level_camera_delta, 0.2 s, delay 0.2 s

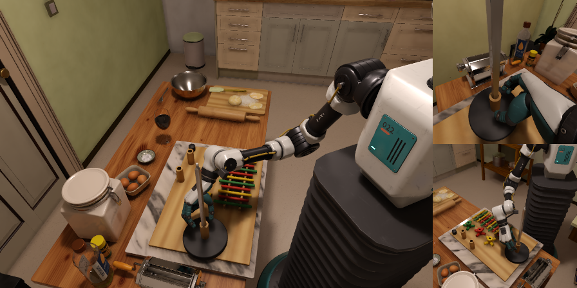R -75 849 525, 18 86 -48, -92 -2 -39, 50, tips 16 14 125, 23 80 126, 6 79 125, -10 40 60, -22 39 55. Base. Camera 1712, -2 69 73, 100 3 0

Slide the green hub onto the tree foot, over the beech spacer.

R493493556502537495501t499499500i500500500m500501500r500500503l500500502 B500500500
